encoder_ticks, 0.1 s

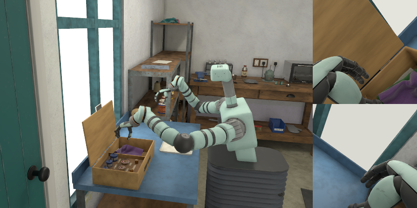R joints 54 61 10 110 101 -114 72, 574 -320 209, 16 25 -95, 99 0 17, 43, tips 13 12 105, 18 67 105, 3 67 105. L joints 84 65 -48 90 83 -78 64, 692 235 148, 15 -8 -99, -99 7 -15, 43, tips 13 -12 104, 18 -67 105, 3 -67 105. Torso joints 132. Base. Camera 291 1589 758, 16 -95 -28, -98 -17 3
2657,2739,2156,3297,3200,746,2862,43,13,12,105,18,67,105,3,67,105,3008,2786,1504,3072,2995,1155,2781,43,13,-12,104,18,-67,105,3,-67,105,132,0,0,2048

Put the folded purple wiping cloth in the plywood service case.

2657,2739,2157,3297,3200,746,2862,44,13,11,105,18,67,106,3,67,105,3016,2752,1487,3058,3007,1134,2809,44,12,-10,104,18,-67,105,4,-68,105,132,0,0,2048
